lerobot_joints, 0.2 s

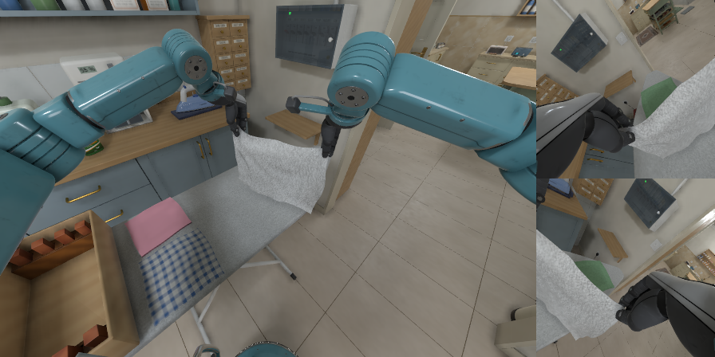R joints 100 25 -76 104 59 -105 85, 521 -98 1141, 0 0 -100, 96 -27 0, 0, tips 16 44 123, 22 54 125, 4 52 124. L joints 97 33 -72 85 70 -77 33, 603 144 1140, -1 -1 -100, -95 32 0, 0, tips 15 -43 123, 22 -54 125, 4 -51 123. Torso joints 335. Base. Head 6 43. Camera 141 8 1397, 73 7 -68, 10 -99 0
{"right_j1.pos": 99.9, "right_j2.pos": 25.1, "right_j3.pos": -75.5, "right_j4.pos": 103.7, "right_j5.pos": 59.0, "right_j6.pos": -105.0, "right_j7.pos": 85.4, "right_grip.pos": 0, "right_thumb_x.pos": 16.2, "right_thumb_y.pos": 43.5, "right_thumb_z.pos": 122.5, "right_index_x.pos": 22.2, "right_index_y.pos": 53.6, "right_index_z.pos": 124.8, "right_middle_x.pos": 4.5, "right_middle_y.pos": 51.9, "right_middle_z.pos": 123.8, "left_j1.pos": 96.8, "left_j2.pos": 33.1, "left_j3.pos": -71.9, "left_j4.pos": 85.2, "left_j5.pos": 69.5, "left_j6.pos": -77.2, "left_j7.pos": 32.6, "left_grip.pos": 0, "left_thumb_x.pos": 14.7, "left_thumb_y.pos": -42.9, "left_thumb_z.pos": 122.8, "left_index_x.pos": 22.2, "left_index_y.pos": -53.6, "left_index_z.pos": 125.1, "left_middle_x.pos": 4.0, "left_middle_y.pos": -50.7, "left_middle_z.pos": 123.0, "t1.pos": 335.4, "forward.pos": 0.0, "left.pos": 0.0, "turn_left.pos": 0.0, "pan.pos": 5.8, "tilt.pos": 43.1}

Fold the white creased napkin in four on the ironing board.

{"right_j1.pos": 103.5, "right_j2.pos": 22.5, "right_j3.pos": -79.4, "right_j4.pos": 103.9, "right_j5.pos": 62.1, "right_j6.pos": -107.2, "right_j7.pos": 94.0, "right_grip.pos": 0, "right_thumb_x.pos": 17.3, "right_thumb_y.pos": 56.5, "right_thumb_z.pos": 116.8, "right_index_x.pos": 19.9, "right_index_y.pos": 42.4, "right_index_z.pos": 120.4, "right_middle_x.pos": 4.7, "right_middle_y.pos": 48.3, "right_middle_z.pos": 122.0, "left_j1.pos": 96.3, "left_j2.pos": 31.8, "left_j3.pos": -70.9, "left_j4.pos": 79.1, "left_j5.pos": 73.5, "left_j6.pos": -74.5, "left_j7.pos": 21.5, "left_grip.pos": 0, "left_thumb_x.pos": 17.4, "left_thumb_y.pos": -58.3, "left_thumb_z.pos": 116.3, "left_index_x.pos": 20.4, "left_index_y.pos": -41.7, "left_index_z.pos": 120.2, "left_middle_x.pos": 4.1, "left_middle_y.pos": -49.0, "left_middle_z.pos": 122.1, "t1.pos": 334.5, "forward.pos": 0.0, "left.pos": 0.0, "turn_left.pos": 0.0, "pan.pos": 5.7, "tilt.pos": 43.1}
